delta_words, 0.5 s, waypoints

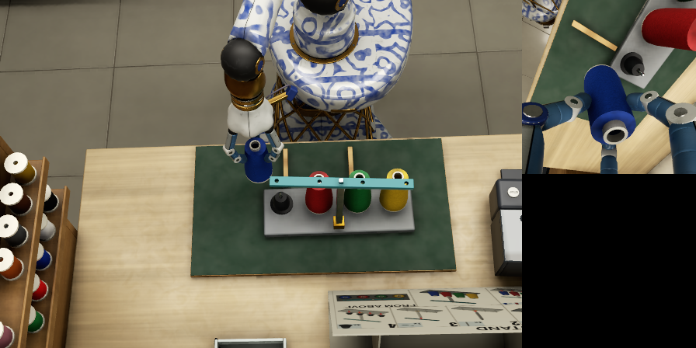R -108 1336 682, 1 98 -20, 1 -20 -98, 40, tips 0 -30 146, 25 14 146, -22 13 146. Base. Camera 2401, -6 90 43, 100 7 0

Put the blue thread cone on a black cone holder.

R right 44 up 20 near 56 tipaway 1 close 15t500515494i481489492m519489491 B500500500
